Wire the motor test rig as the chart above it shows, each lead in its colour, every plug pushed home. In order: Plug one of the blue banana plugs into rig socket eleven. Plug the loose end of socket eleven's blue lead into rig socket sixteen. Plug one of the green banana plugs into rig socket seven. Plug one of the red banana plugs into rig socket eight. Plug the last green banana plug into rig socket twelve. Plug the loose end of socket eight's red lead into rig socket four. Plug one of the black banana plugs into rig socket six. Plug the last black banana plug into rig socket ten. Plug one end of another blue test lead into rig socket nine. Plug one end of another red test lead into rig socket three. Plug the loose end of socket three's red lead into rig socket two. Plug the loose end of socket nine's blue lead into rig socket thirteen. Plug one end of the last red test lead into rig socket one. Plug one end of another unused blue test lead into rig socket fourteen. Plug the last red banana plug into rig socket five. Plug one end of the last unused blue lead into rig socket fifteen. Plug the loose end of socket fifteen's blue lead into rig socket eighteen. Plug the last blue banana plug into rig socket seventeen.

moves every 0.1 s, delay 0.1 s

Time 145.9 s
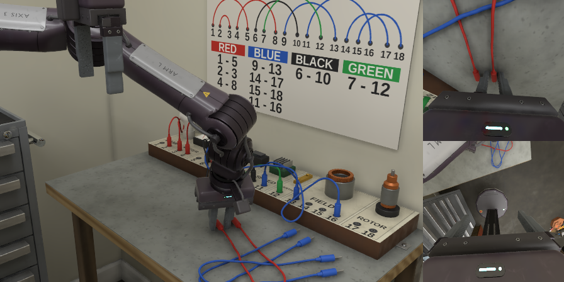C520 R462540406500600500553500415110e469456327 L505630464492594534403500477014e448528454

hold
hold
hold
L498495499
L497490499500499499500
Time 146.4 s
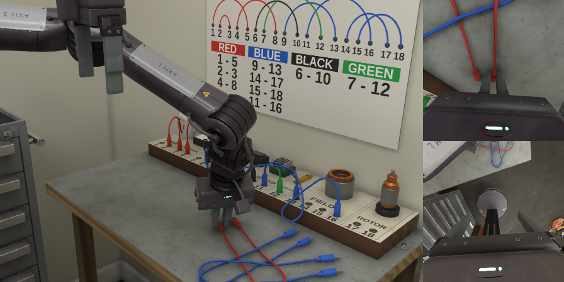C520 R462540406500600500553500415110e469456327 L505630464492594534403500477012e448528454

L493481506502494496500
L487474515505488493500
L477475531507481488500
L469480546510475484500
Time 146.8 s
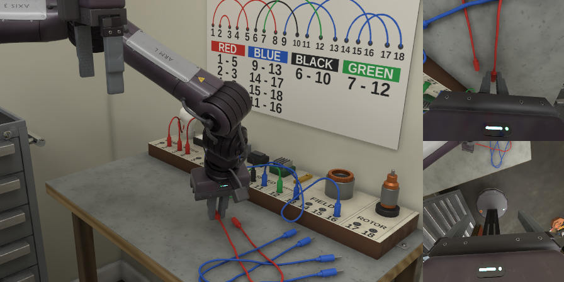C520 R462540405500600500553500415110e469456327 L503623467494593537405506469011e446521461

L465484552510473481500
L465485552510473479500
L464486552509473478500
L463487551509473477500
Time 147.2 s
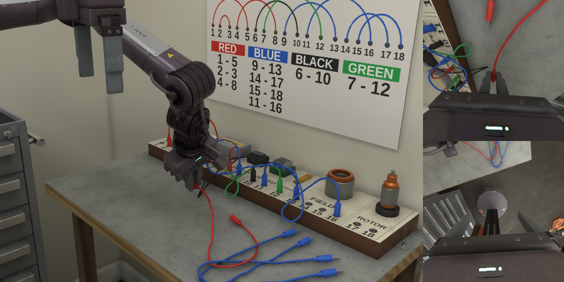C520 R462540406500600500553500415110e469456327 L489615488503587549430537439011e433513482

L462488550508474475500
L462488549508474474500
L461490549507475473500
L461491548506476472500
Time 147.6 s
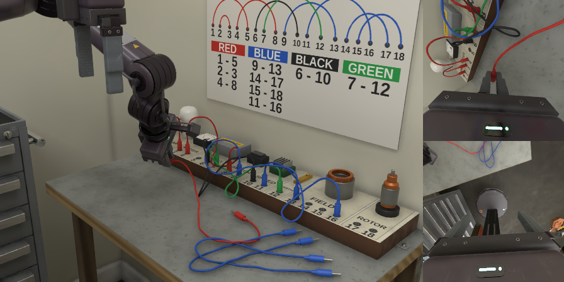C520 R461540406500600500553500415110e469456327 L472610511512578562477563426011e415510497

L461492547505476470500e436518526
L463492548504477468500e421529523
L467492551504478466500e418527514
L474489552504478464500e428517502
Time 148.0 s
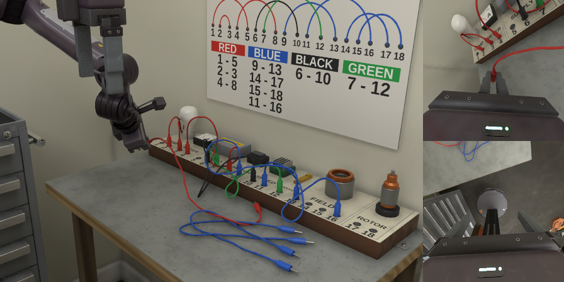C520 R461540406500600500553500415110e469456327 L456607532520566573534565432011e386517509

L491487550504479461500e451512498
L508486549504481460500e480508499
L524489543502485463500
L534493535501489468500
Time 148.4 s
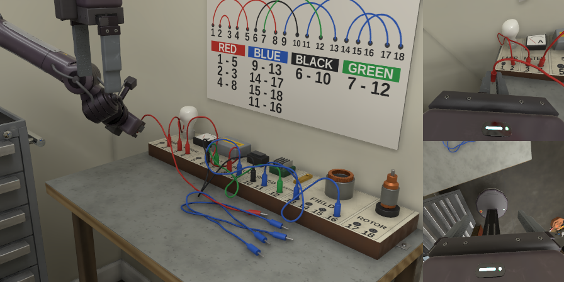C520 R461539406500600500553500415110e469456327 L451602555527548584583533455011e364523509

L530503525501493478500
L520512515501496487500
L511516508
L505516504500501498500
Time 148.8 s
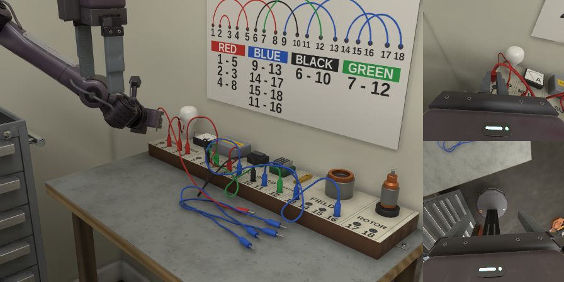C520 R462540406500600500553500415110e469456327 L462604567530537588594502467011e374527509

L502512501
L502507500
L502503499500500500500
L500500499
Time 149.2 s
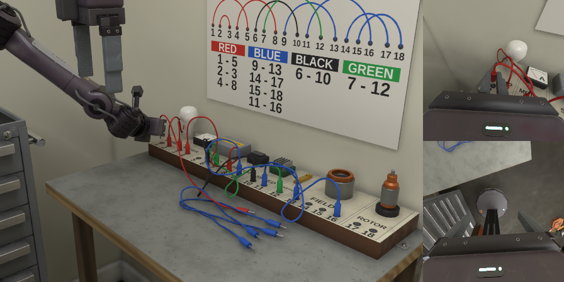C520 R461540406500600500553500415110e469456327 L463609569531536588594500466011e379529509

hold
hold
hold
hold
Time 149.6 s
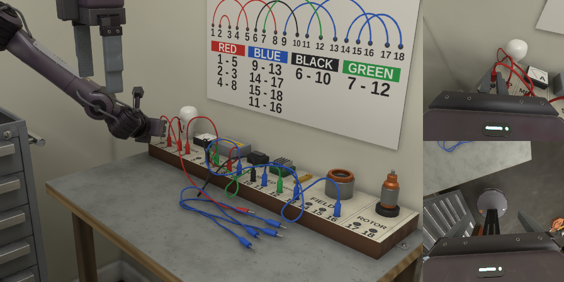C520 R461540406500600500553500415110e469456327 L463610569531536588594500466011e379530509

hold
L501498498
L501498497
hold
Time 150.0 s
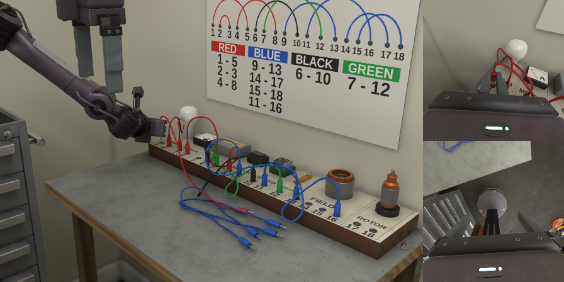C520 R461540406500600500553500415110e469456327 L463610569531536588594500466011e379530509

hold
hold
L499502499
L499505499501500499500
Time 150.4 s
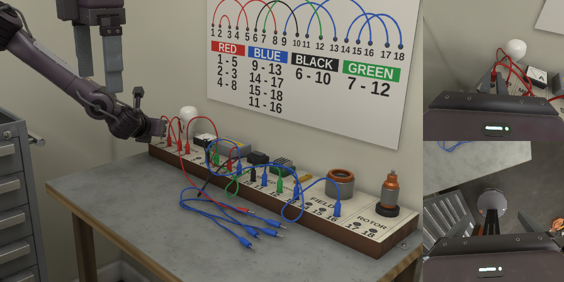C520 R461540406500600500553500415110e469456327 L464610569531536588594500466011e379530509

L500506501
L501506502501500500500
L500507501
L500507498
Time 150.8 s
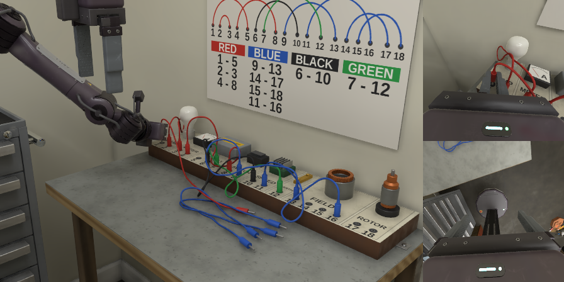C520 R461540406500600500553500415110e469456327 L464613570531535588594500467011e381531509

L499504498
L499503498
hold
hold
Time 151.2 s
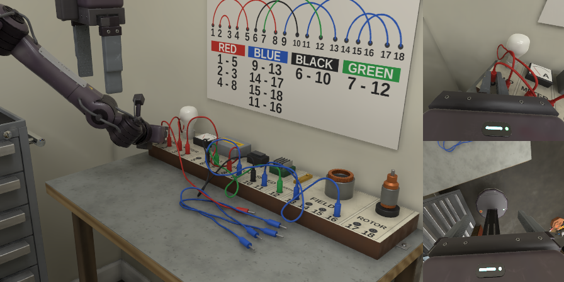C520 R461540406500600500553500415110e469456327 L464614570531534589594500467011e383532508

L499506498
L500509499
L500511499
L499512498
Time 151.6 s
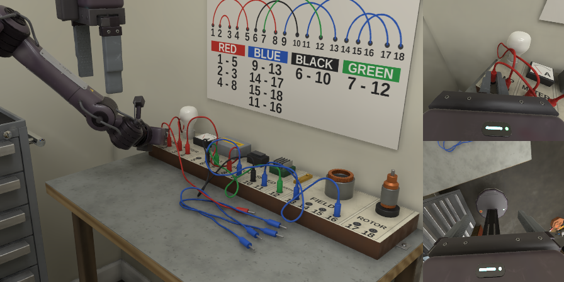C520 R461539406500600500553500415110e469456327 L464615570531534589594500467011e383533508

L499515499
L499516499
L499515499
hold
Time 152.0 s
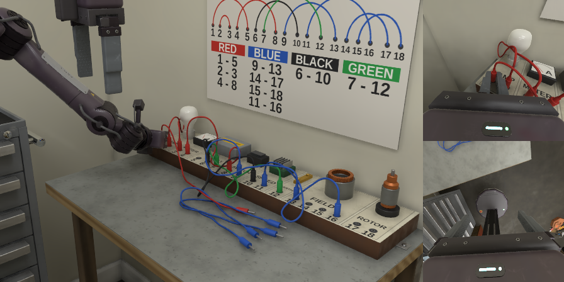C520 R461540405500600500553500415110e469456327 L464617570531532589595499467011e385535508

hold
L499506499498501501500
L499501498500500500510
L499500498
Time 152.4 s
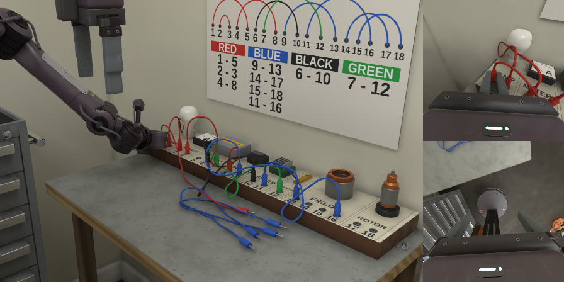C520 R461540406500600500553500415110e469456327 L464617570531532590595499467011e385535508

hold
L500499499
hold
hold
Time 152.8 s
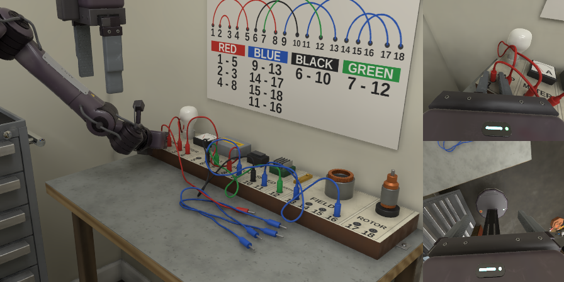C520 R461540406500600500553500415110e469456327 L464617570531532590595499467021e385534508

hold
L499498498
hold
hold
hold
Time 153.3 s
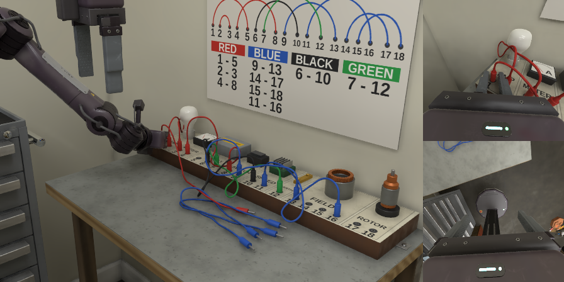C520 R461540406500600500553500415110e469456327 L464617569531532590595499467021e385534508

L498497495
L497495490
L496489483499500499500
L496482475497500499503
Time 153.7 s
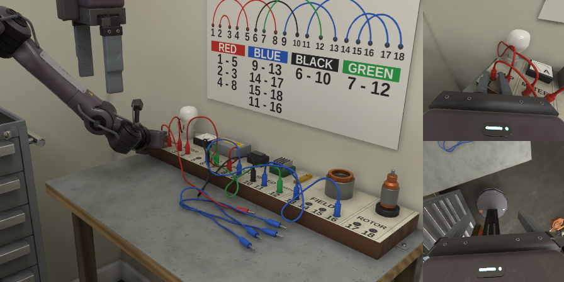C520 R461540406500600500553500415110e469456327 L463616567531532589595499467021e384533508

L499473470491499497500
L503467467486498495505
L509465464483498493500
L513469462482498493506
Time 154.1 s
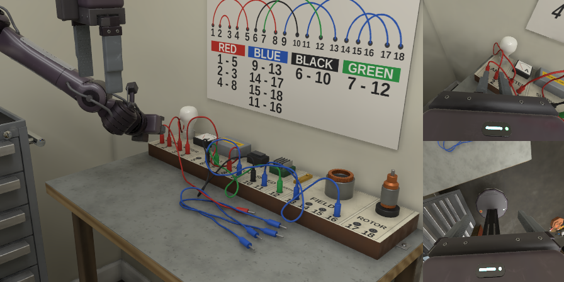C520 R461540406500600500553500415110e469456327 L464604554532544584595488470025e372530509

L517476460480496494500
L522483457478495494500e526509500
L526489452477494494500e537509499
L530494448476493494500e543509497
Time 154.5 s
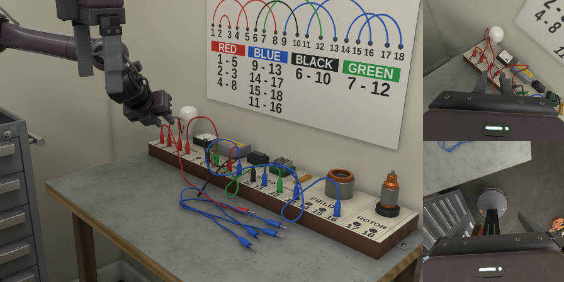C520 R461540406500600500553500415110e469456327 L472595536534564569594471481027e373533509

L532499445475492495500e546507495
L534500444474492495500e547495492
L535501444474491496500e545483492
L535501445475491497500e543477490
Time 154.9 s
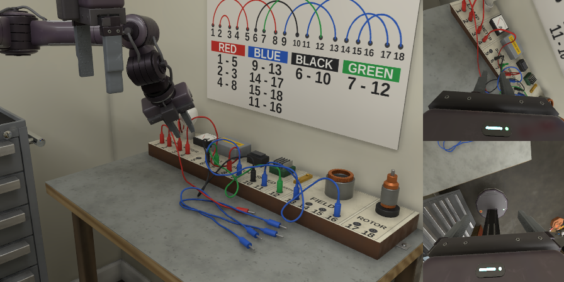C520 R461539406500600500553500415110e469456327 L487594513534583544592460505027e391534507

L535501445475491498500e540476488
L534501445475491498500e537478485
L533503446476490499500e536492482
L532505448476490500500e533507481
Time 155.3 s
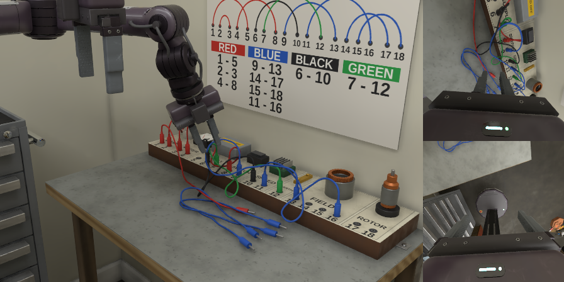C520 R461540406500600500553500415110e469456327 L502595489532594516588465532027e409524502

L531512450476491501500e529515480
L528518454477492502500
L523525460479492502500
L519530467482493502500
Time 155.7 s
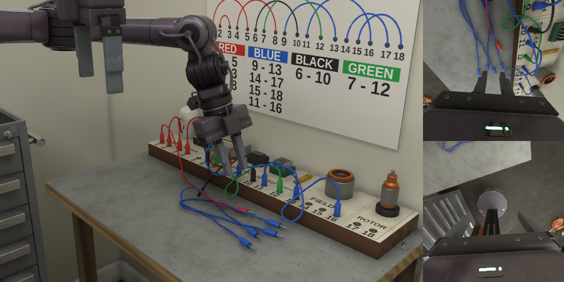C520 R462540406500600500553500415110e469456327 L516602468529595486583483554027e422529493

L514533475485494502500
L509533483488495502500
L504527490492497501500
L502518494496498500500
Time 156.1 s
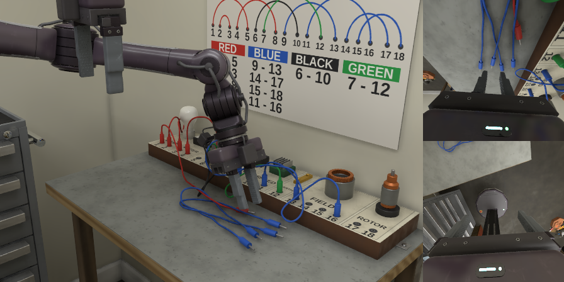C520 R462540406500600500553500415110e469456327 L521616458527591469578498563027e429538485

L500509497498499500500
hold
hold
hold
hold
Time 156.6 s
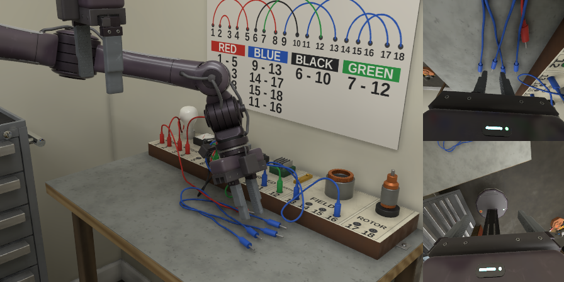C520 R462540406500600500553500415110e469456327 L522620457528590466577500564027e430541482

L499499499
L499499499500500500494
L499503499500502500500
L499509499500505500489
L499514499500506500500
L499519499500505499500
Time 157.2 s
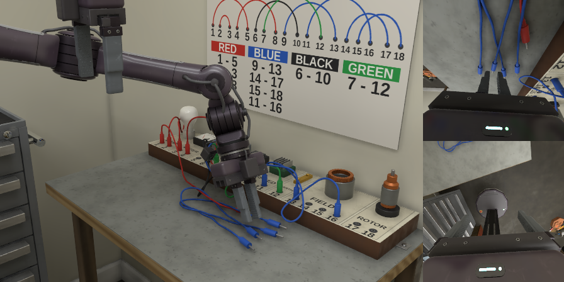C520 R461540406500600500553500415110e469456327 L522623457526590465580500560016e431542481

L499518499499504499500
L498512499
L498505500
hold
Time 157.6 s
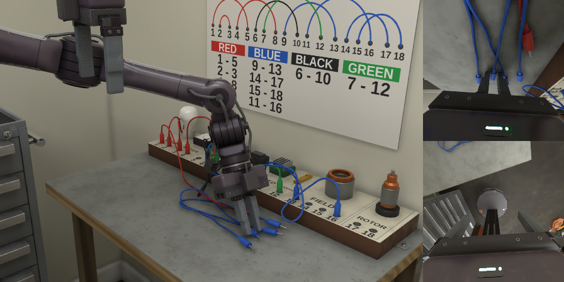C520 R462540406500600500553500415110e469456327 L522630457525589463583500556016e434544476

hold
L498500499501500500484
hold
hold
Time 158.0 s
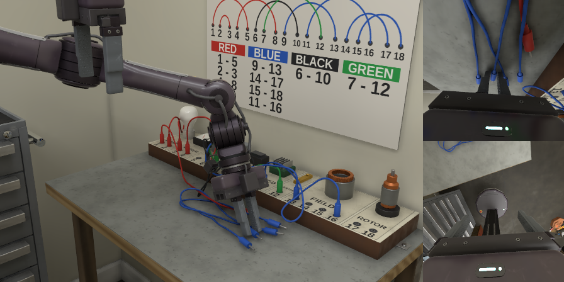C520 R461540406500600500553500415110e469456327 L522630457525590464583500556016e434544476

hold
hold
hold
hold
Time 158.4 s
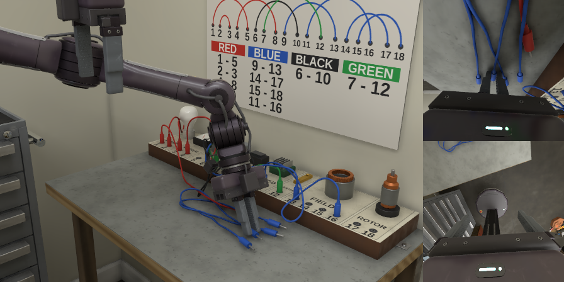C520 R462540406500600500553500415110e469456327 L522630457525590464583500556011e434544476

hold
L498496500
L498490501500501499500
L502479496504505495500
L506472489509510490500
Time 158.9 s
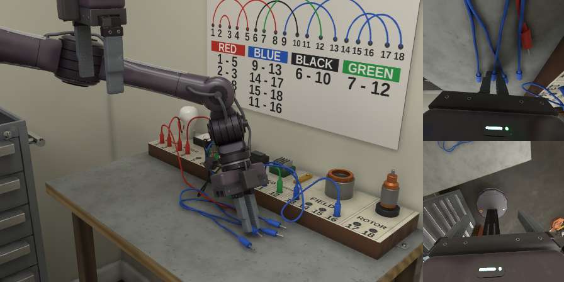C520 R462540406500600500553500415110e469456327 L522627457526590464584498555011e433544477

L516470475516519483500
L527473463523526477500
L532477457528528476500e515482488
L533480456531528477500
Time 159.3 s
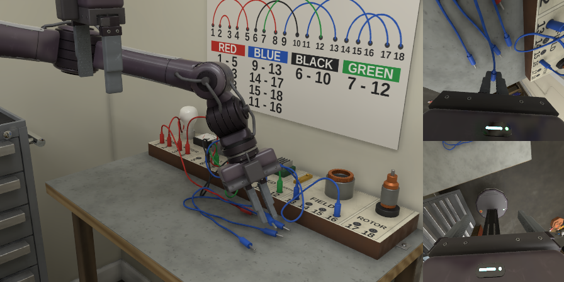C520 R461540406500600500553500415110e469456327 L531615445542588479590463521011e432539481

L533482458533528478500
L532484461534527480500
L530486467536525483500
L528487476538524484500
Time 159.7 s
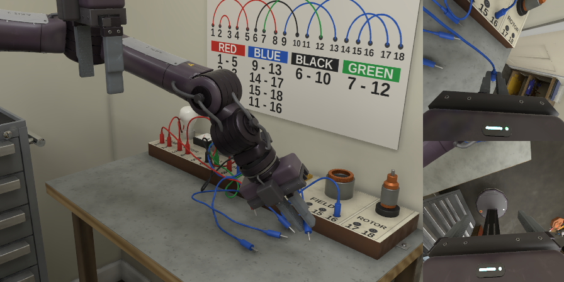C520 R462540406500600500553500415110e469456327 L546608428563577499571442460011e441531470

L521487500539521486500
L513487525537518488500
L504489545529514492500e497486512
L495492556521509495500e491488525
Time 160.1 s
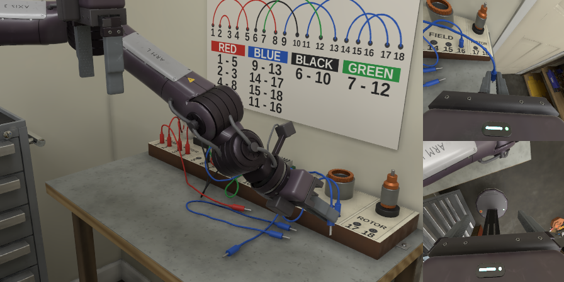C520 R462540405500600500553500415110e469456327 L554603430579559516542467415011e446524459

L491494559516506496500e486494532
L491495557514505497500e483502535
L491497554513504497500e481508534
Re501501502 L492498551512504497500e480511530
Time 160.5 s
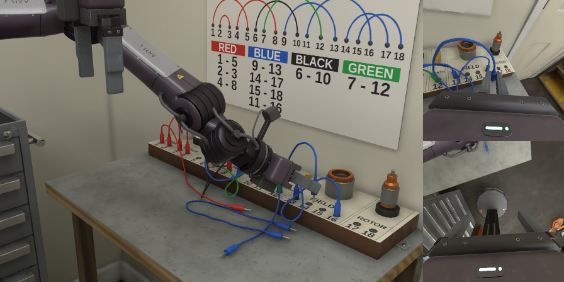C520 R462540406500600500553500415110e469456327 L552601456584550522532488406011e440520472

L496508541510503498500e485519520
L501517529507502499500e491527509
L504522515504501499500e498530499
L505521506
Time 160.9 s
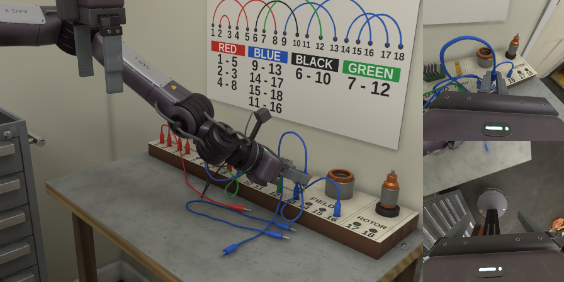C520 R461539406500600500553500415110e469456327 L551606472586544526529499404011e434528482

L505514500
L503505501
L501501500
hold
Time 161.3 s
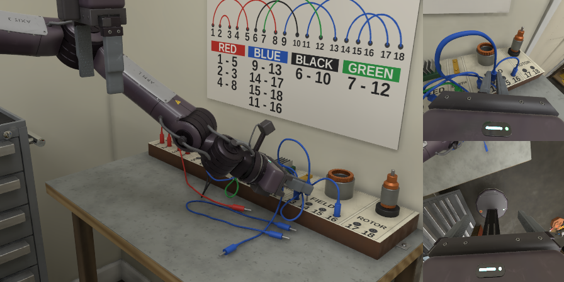C520 R462540406500600500553500415110e469456327 L553611473586544526529500404011e435534479

hold
hold
hold
hold
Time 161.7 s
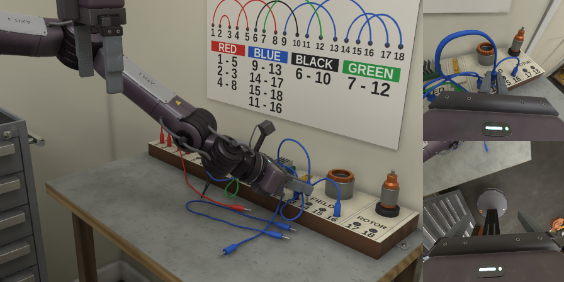C520 R462540406500600500553500415110e469456327 L553611473586544526529500404011e435534479

hold
L498499500
L498499501
hold
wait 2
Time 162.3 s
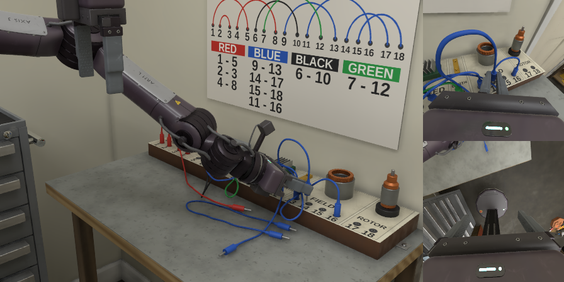C520 R462540406500600500553500415110e469456327 L553611473586544525528500404011e435534479

hold
hold
L500499499501500499500
L502500500
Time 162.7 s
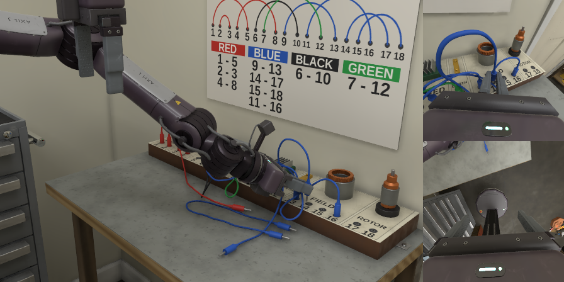C520 R462540406500600500553500415110e469456327 L553611473586544526529500404011e435534479

L503504500
L502506500
L500507500
L499507500
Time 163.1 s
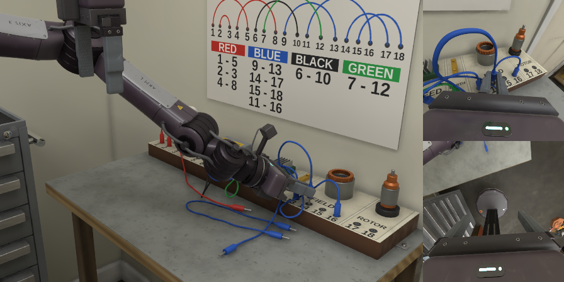C520 R462540406500600500553500415110e469456327 L555613473587543526529500404011e435536477

L498505500e499510498
hold
L498503500500501500500
hold
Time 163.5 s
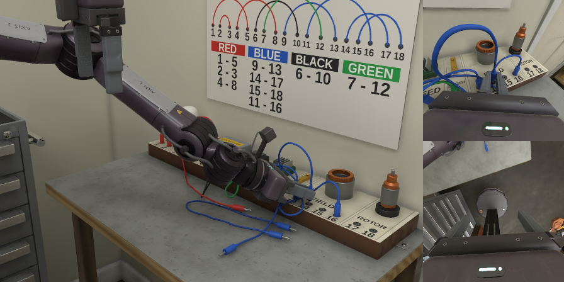C520 R461540406500600500553500415110e469456327 L555614473587542526528500404011e435539477

hold
L499504500
L499508500
L499510500
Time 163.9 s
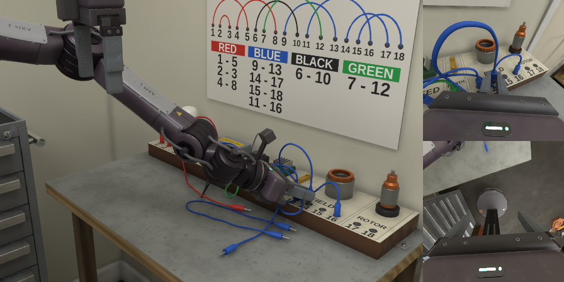C520 R461540406500600500553500415110e469456327 L555616473587542525528500404011e435539477

L498512499
L498515500
L498516500
L498513499
